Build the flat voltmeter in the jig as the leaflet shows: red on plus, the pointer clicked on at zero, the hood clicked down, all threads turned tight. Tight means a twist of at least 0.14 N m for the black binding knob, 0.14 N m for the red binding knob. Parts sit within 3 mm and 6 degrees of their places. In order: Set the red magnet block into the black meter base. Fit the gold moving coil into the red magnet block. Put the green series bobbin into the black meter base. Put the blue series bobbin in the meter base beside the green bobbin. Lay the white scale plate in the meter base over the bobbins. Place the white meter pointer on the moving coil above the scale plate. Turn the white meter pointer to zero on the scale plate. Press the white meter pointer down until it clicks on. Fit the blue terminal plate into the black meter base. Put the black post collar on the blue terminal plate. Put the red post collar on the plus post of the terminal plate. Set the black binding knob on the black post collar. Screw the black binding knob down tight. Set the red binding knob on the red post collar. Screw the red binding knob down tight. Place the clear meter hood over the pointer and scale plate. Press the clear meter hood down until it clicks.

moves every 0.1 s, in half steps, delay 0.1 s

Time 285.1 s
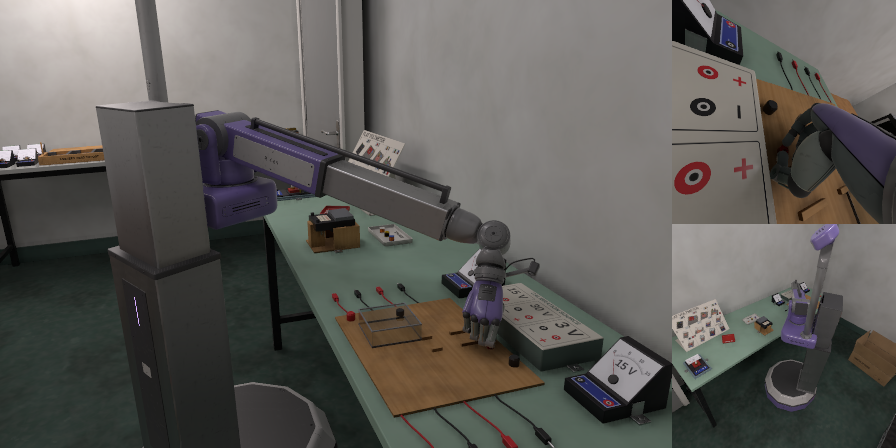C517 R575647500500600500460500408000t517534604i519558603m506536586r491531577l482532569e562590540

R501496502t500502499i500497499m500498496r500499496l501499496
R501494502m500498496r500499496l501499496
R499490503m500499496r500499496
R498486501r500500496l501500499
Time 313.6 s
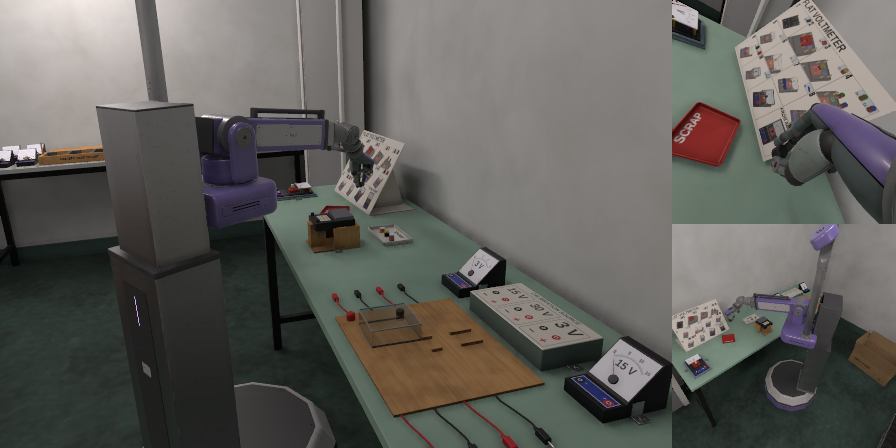C517 R517615747501600499543501590013t515533622i524561623m506562623r492529564l483531557e490561704

R408498603501468502500
R406500604502466504500
R406500604502464504500
R406498604503464501500
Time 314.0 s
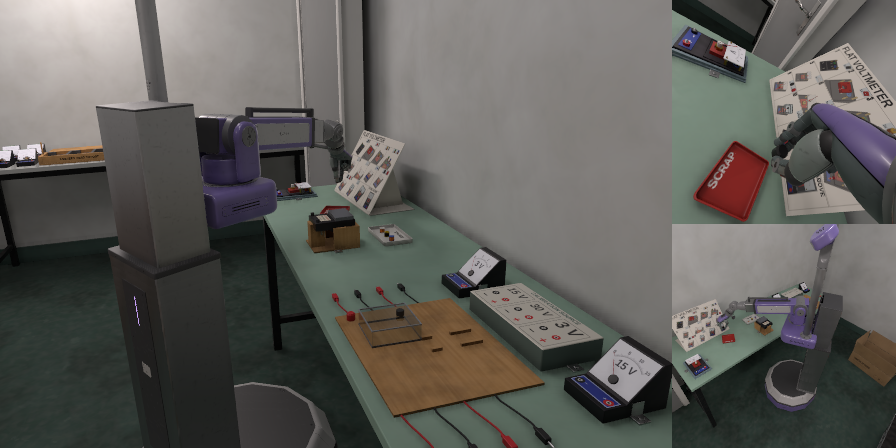C517 R497615768500600499521501598013t515533622i524561623m506562623r492529564l483531557e481562722

R406498604503462501500
R405500602501460502500
R405506600501458502500
R405514600501458502500
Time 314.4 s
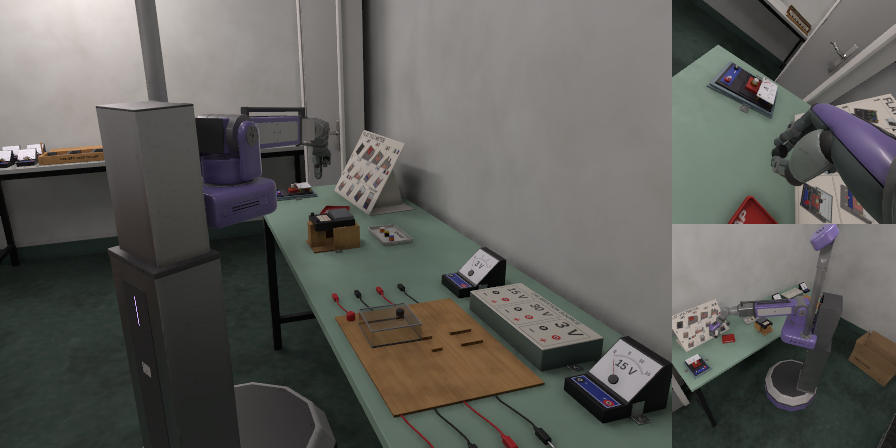C517 R478615789501600499494501600013t515533622i524561623m506562623r492529564l483531557e472562741

R405522600501458502500
R407528596501456502500
R408536598501454502500
R412540597501456502500
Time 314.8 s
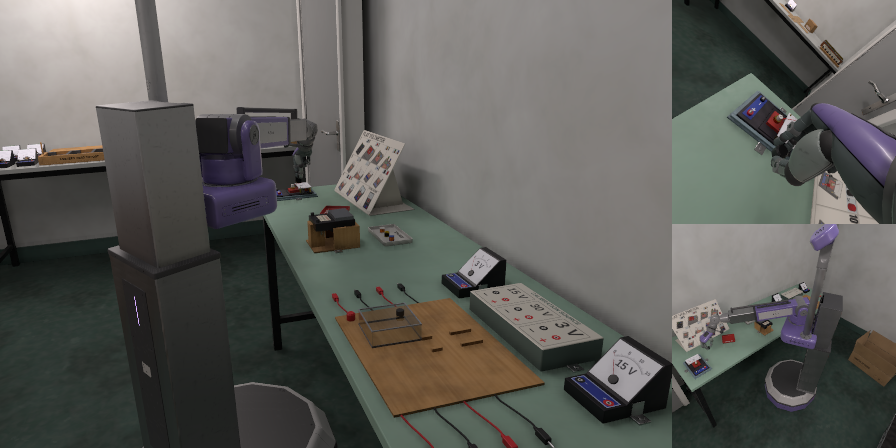C517 R458620809501600499464501593013t515533622i524561623m506562623r492529564l483531557e463567764

R416544597501456502500
R423542592502458504500
R434538582501464502500
R449532567501472502500
